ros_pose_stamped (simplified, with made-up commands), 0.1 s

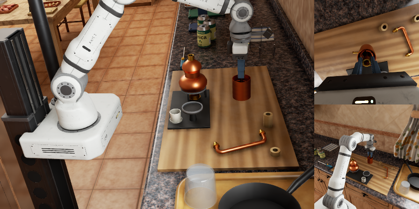R 656 103 171, 0 0 -100, -6 -100 0, 24. Camera 683 -1153 784, -23 84 -50, 97 20 -11
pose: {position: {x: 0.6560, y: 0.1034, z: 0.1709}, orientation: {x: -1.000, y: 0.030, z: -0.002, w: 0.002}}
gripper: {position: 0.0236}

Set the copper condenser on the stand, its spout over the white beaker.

pose: {position: {x: 0.6409, y: 0.0971, z: 0.1755}, orientation: {x: -0.998, y: -0.055, z: -0.001, w: 0.002}}
gripper: {position: 0.0142}
